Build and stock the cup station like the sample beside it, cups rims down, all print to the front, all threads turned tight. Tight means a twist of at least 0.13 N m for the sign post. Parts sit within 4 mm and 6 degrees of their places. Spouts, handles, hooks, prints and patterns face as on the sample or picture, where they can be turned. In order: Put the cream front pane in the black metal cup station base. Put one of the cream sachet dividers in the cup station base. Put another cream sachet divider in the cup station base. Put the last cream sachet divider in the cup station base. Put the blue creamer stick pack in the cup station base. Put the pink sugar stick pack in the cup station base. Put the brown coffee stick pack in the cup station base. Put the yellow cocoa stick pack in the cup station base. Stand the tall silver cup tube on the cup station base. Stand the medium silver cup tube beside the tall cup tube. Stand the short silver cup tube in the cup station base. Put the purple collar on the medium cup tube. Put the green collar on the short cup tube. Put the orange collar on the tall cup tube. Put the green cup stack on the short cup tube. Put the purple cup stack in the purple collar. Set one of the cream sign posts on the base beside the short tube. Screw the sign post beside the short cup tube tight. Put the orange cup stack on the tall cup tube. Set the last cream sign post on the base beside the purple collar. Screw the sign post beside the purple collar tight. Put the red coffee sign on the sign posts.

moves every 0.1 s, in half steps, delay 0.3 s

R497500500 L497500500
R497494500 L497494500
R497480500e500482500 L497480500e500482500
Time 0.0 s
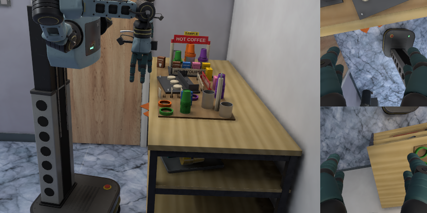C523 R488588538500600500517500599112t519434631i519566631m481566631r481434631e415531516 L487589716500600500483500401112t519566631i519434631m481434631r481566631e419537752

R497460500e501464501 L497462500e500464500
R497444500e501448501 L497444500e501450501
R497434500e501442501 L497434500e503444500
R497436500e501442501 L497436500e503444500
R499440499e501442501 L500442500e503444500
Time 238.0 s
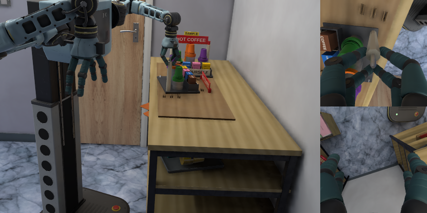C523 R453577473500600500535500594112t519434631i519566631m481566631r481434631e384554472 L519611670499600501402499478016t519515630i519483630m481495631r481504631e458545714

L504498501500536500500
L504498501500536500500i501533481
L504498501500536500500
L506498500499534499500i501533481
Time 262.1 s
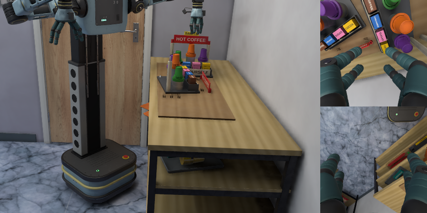C523 R402577617500600500568500574112t519434631i519566631m481566631r481434631e337555642 L564583755504600493529506596039t519527631i519472631m481473631r481527631e518539820

L572510624507458504500
L572510624506458503500
L570514622506458503500
L569522618507460501500
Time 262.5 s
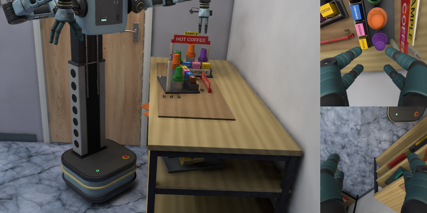C523 R402577617500600500568500574112t519434631i519566631m481566631r481434631e337555642 L577584774502600495506504600039t519527631i519472631m481473631r481527631e517545823

L562538606507464501500
L550558589506470500500e513486484
L537566565506478500500e513498484
L522562541e510508490
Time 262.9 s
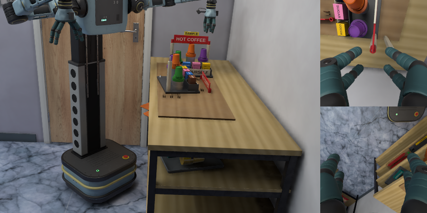C523 R402577617500600500568500574112t519434631i519566631m481566631r481434631e337555642 L587587791500600497486503599039t519527631i519472631m481473631r481527631e518543822

L510546521e506506494
hold
L499510504
hold
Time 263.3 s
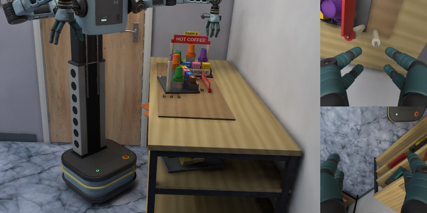C523 R402577617500600500568500574112t519434631i519566631m481566631r481434631e337554642 L593597801499600499475500597039t519527631i519472631m481473631r481527631e519543820

hold
hold
L497510500499498499500t500499500i500502500m500502500r500497500
L497522500t500496499i500508498m500508498r500492498
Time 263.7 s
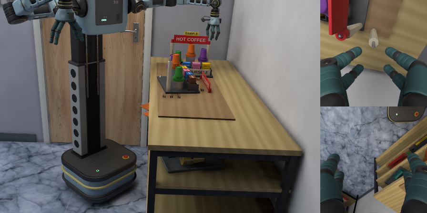C523 R402577617500600500568500574112t519434631i519566631m481566631r481434631e337555642 L593599802500600500474500597039t519527631i519472631m481473631r481527631e519543820

L497536500t500499500i500502500m500502500r500498500
L497542500t500496500i500506499m500506499r500494499
L497546500t500500501i500500501m500500501r500499500
L497546500t500496500i500506499m500506499r500493499
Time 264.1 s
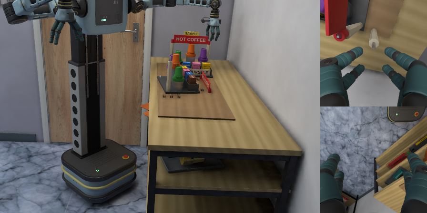C523 R402577617500600500568500574112t519434631i519566631m481566631r481434631e337554642 L593602802500600499474501596032t519525630i519477630m481477630r481523630e519544820

L496544501t500500501i500498501m500498501r500502501
L497538503r500503501
L497526503t500501500i500497501
hold
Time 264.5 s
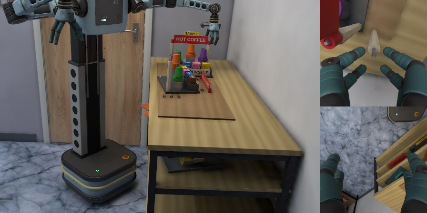C523 R402577617500600500568500574112t519434631i519566631m481566631r481434631e337554642 L593610801500600500474500596027t519523631i519479630m481480630r481519630e520545820

hold
hold
hold
hold
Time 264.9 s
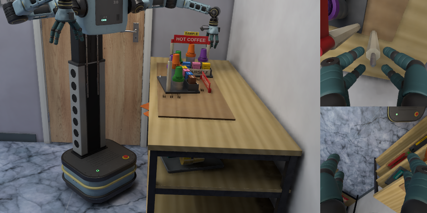C523 R402577617500600500568500574112t519434631i519566631m481566631r481434631e337555642 L593614802500600499474501596031t519523631i519477631m481477631r481523631e520545819

L497498500
L497496497
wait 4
Lt500495500i500505500m500505500r500495500
hold
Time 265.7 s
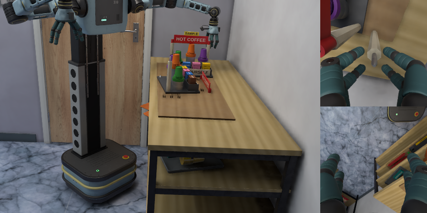C523 R402577617500600500568500574112t519434631i519566631m481566631r481434631e337554642 L593613801500600499474501596031t519523631i519477631m481477631r481523631e520545819

Li500505500m500505500r500495500
Lt500495500i500505500m500505500r500495500
Li500505500m500505500r500495500
Lt500497499i500505498m500505498r500495498
Lt500492497i500515494m500512495r500488495
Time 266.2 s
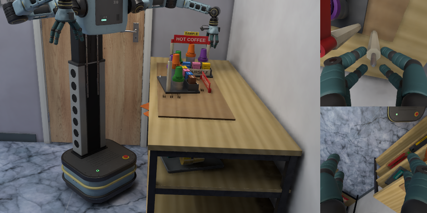C523 R402577617500600500568500574112t519434631i519566631m481566631r481434631e337554642 L593613801500600499474501596021t519518631i519481631m481482631r481518631e520545819

Lt500486494i500523489m500519490r500481490
Lt500485494i500524489m500518491r500482491
Lt500484493i500525488m500514493r500486493
Li500525489
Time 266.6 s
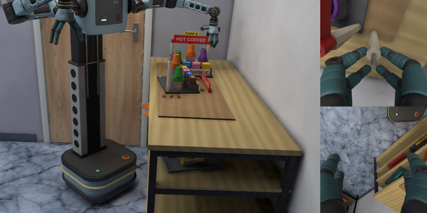C523 R402577617500600500568500574112t519434631i519566631m481566631r481434631e337555642 L593614801500600499474501596017t519517631i519483631m481493627r481507627e520545819

hold
Lt500485494
hold
L497496500
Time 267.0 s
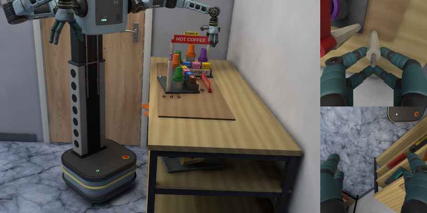C523 R402577617500600500568500574112t519434631i519566631m481566631r481434631e337555642 L593614801500600499474501596017t519516630i519483631m481495627r481506627e520545819

L497482500
L496462501
L496430501
L496404501
L497384500
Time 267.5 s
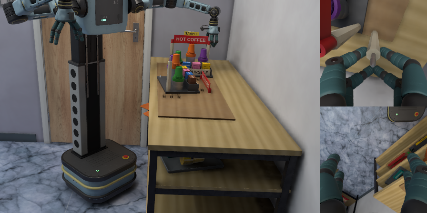C523 R402577617500600500568500574112t519434631i519566631m481566631r481434631e337555642 L593611801500600499474501596017t519516630i519483631m481495627r481506627e520545820

L497376500
L497372500
L497372500
L496372501
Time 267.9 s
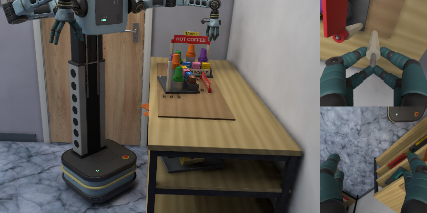C523 R402577617500600500568500574112t519434631i519566631m481566631r481434631e337555642 L593594801501600499474501596017t519516630i519483631m481495627r481506627e519542820

L494372500e510444467
L494372497
L490374493501502501500
L477378480501508501500
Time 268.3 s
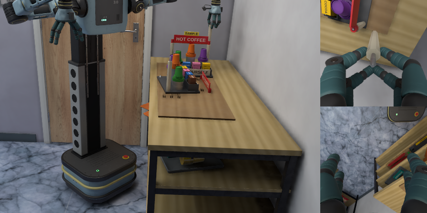C523 R402577617500600500568500574112t519434631i519566631m481566631r481434631e337554642 L594576801501600499474501596017t519516630i519483631m481495627r481506627e519534817

L463386464503516500500
L442408442501526499500
L423434427500532500500e466470526
L410466414500538500500e459476539
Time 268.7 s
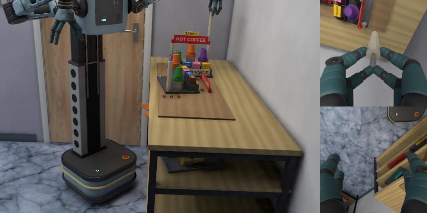C523 R402577617500600500568500574112t519434631i519566631m481566631r481434631e337555642 L592556800500600499476501597017t519516630i519483631m481495627r481506627e520524811

L402494409499542501500e456478539
L400516405499544501500e459482536
L399530403500544503500e459476527
L399538403500544503500e463470517
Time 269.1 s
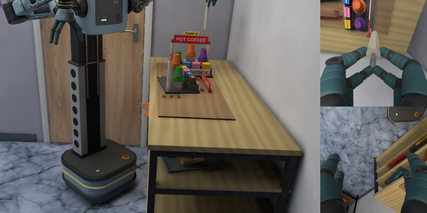C523 R402577617500600500568500574112t519434631i519566631m481566631r481434631e337554642 L580545788502600500494500600017t519516630i519483631m481495627r481506627e514520816

L399542403499544504500e472478512
L399544403497544503500e484488504
L399544403497544503500
L399544403497544503500
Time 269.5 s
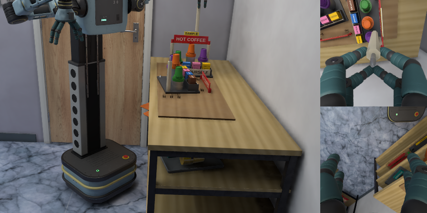C523 R402577617500600500568500574112t519434631i519566631m481566631r481434631e337554642 L562550770502600501522498598017t519516630i519483631m481495627r481506627e508515820

L399544403497544503500
L400544402497544503500
L402546403497544503500e517480463
L402550406497544503500e522482455
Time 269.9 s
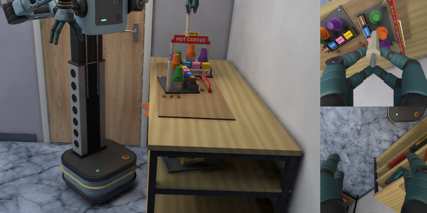C523 R402577617500600500568500574112t519434631i519566631m481566631r481434631e337555642 L548556756501600501542498591017t519516630i519483631m481495627r481506627e507513819

L406556410497542503500e522480449
L412564416497540503500e521476439
L417572421497536503500e521476433
L424584428497532503500
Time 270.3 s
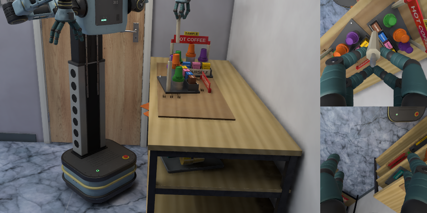C523 R401577617500600500568500574112t519434631i519566631m481566631r481434631e337554642 L532564740501600501563498577017t519516630i519483631m481495627r481506627e509509811

L434594438497528503500
L446602450497524503500e539512432
L457608464497518503500e545526440
L470612476496512501500e551544452
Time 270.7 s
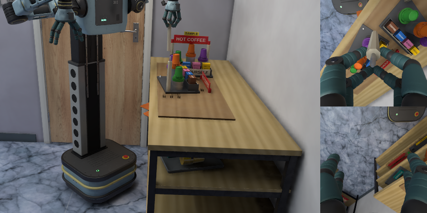C523 R401577617500600500568500574112t519434631i519566631m481566631r481434631e337555642 L518578726501600502579498562017t519516630i519483631m481495627r481506627e512505799

L482610487496508501500e545544457
L490592496e535538467
L494568500e528534480
L496540501
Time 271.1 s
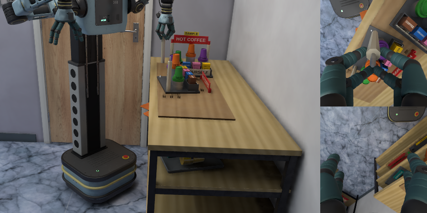C523 R401577617500600500568500574112t519434631i519566631m481566631r481434631e337555642 L512596720501600501584499555017t519516630i519483631m481495627r481506627e519509790

L497520503
hold
hold
hold
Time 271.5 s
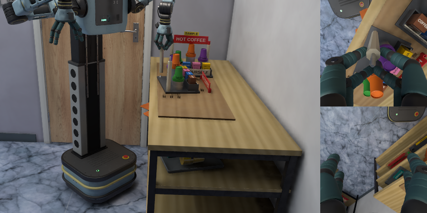C523 R401577617500600500568500574112t519434631i519566631m481566631r481434631e337555643 L512605720500600500584500554017t519516630i519483631m481495627r481506627e523514787

hold
hold
Li500526488
L500500506
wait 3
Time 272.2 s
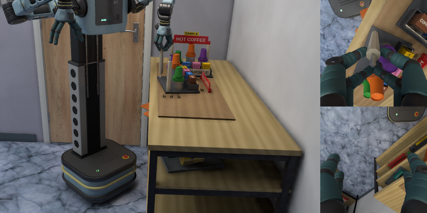C523 R401577617500600500568500574112t519434631i519566631m481566631r481434631e337555643 L512605720500600500584500554017t519516630i519483631m481495627r481506627e523514787

hold
L500498503497500503500
L500500503497502506500
L500504503
L500510503
